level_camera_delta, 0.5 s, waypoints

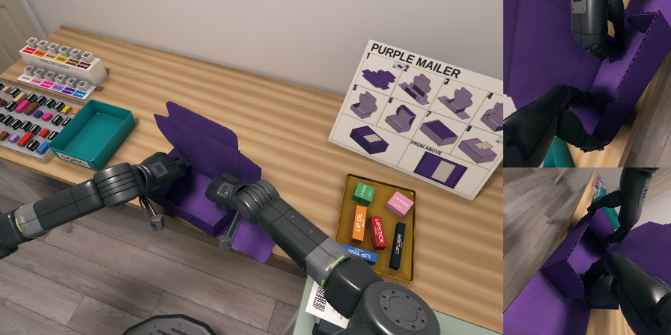R -55 736 390, 10 96 28, -86 -6 51, 0, tips 18 40 123, 20 55 125, 4 53 124, -12 52 122, -28 54 109. L -215 700 428, -30 91 30, -73 -2 -68, 84, tips 16 2 125, 21 -97 126, 4 -97 125, -12 -94 122, -27 -94 107. Base. Camera 754, 1 83 56, 100 -2 0

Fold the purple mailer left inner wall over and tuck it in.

R503520497498500498500t499509497i500494498m500500500r500500500l500500500 L494487505501491460498t499499500i500501500m500500500r500500500l500500500 B500500500
